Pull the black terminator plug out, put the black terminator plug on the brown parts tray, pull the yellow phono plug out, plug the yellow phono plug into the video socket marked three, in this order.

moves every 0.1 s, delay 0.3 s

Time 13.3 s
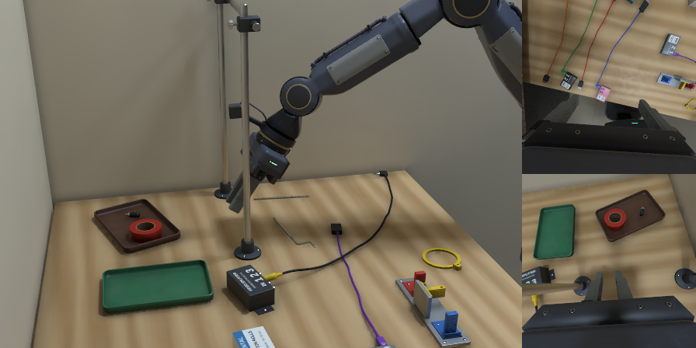C524 R486638526449584484477504597022e580546536 L587594396500600500464500593110e665529407

R521500459504492491500
R513501455505492493500
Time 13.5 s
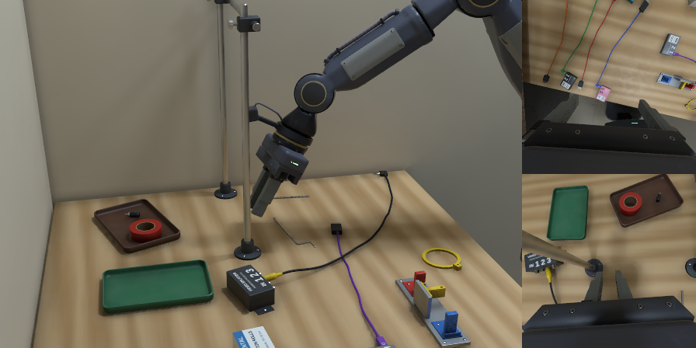C524 R495638521456588481470505595022e585542536 L587594396500600500464500593110e665529407

R506501453505493493500
R502501457505494494500
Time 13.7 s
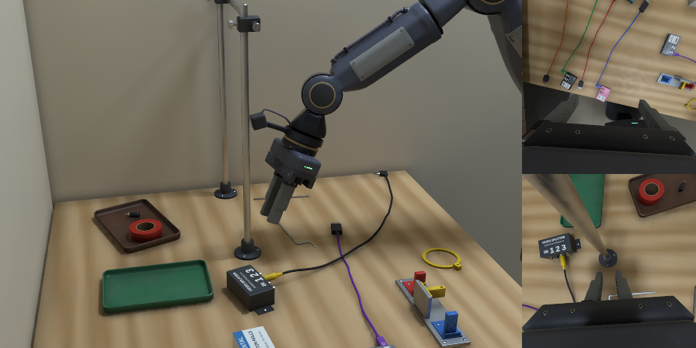C524 R500638513464591481464505593022e587540533 L587594396500600500464500593110e665529407

R501501464505495496500
R501501471504496497500
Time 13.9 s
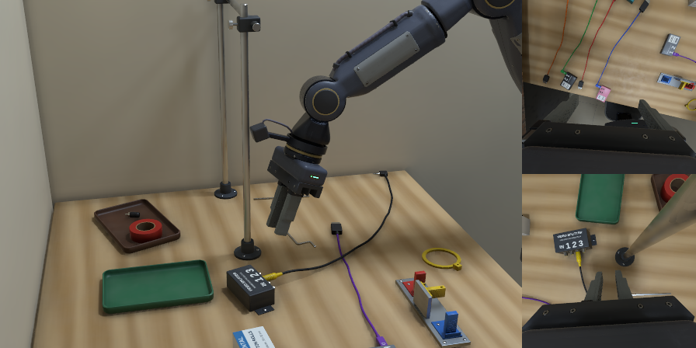C524 R503638503469594483459503591022e586541527 L587594396500600500464500593110e665529407

R501500481502498498500
R501500489501499499500
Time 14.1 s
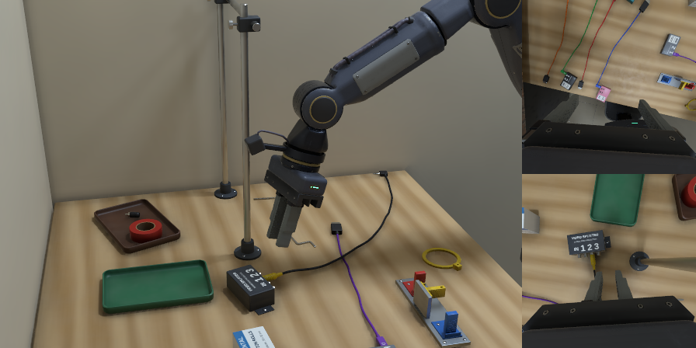C524 R503638494474595485455502589022e585543520 L587594396500600500464500593110e665529407

R501499495
hold
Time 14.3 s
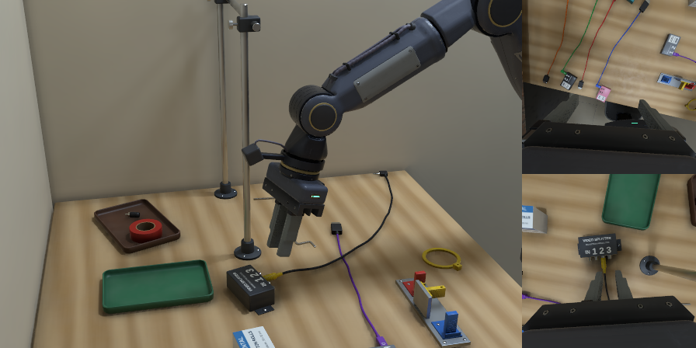C524 R503639488476596487453500588022e584545515 L587594396500600500464500593110e665529407

hold
hold
